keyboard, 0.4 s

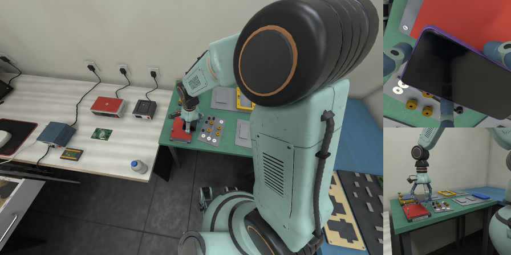R -8 593 353, 1 100 0, 16 0 99, 83, tips 0 -49 146, 44 25 147, -43 25 147. Base. Camera 1503, 0 87 49, 100 0 0

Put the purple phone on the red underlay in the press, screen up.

> a41 f10 w5 q1 x15
